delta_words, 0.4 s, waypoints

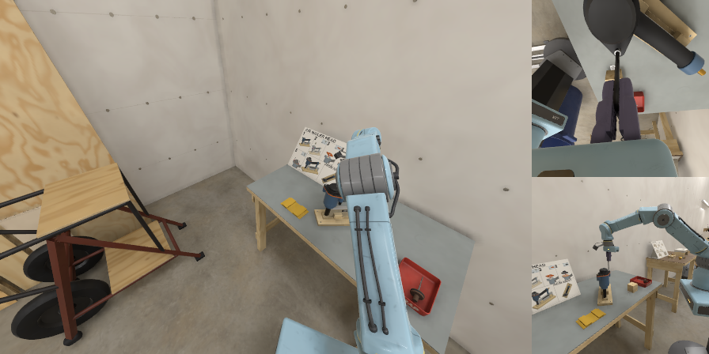R 357 489 572, 0 100 0, 71 0 70, 4. Camera 1583, 0 63 78, 100 0 0

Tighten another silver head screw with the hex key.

R left 5 down 2 near 3 cw 52 close 4
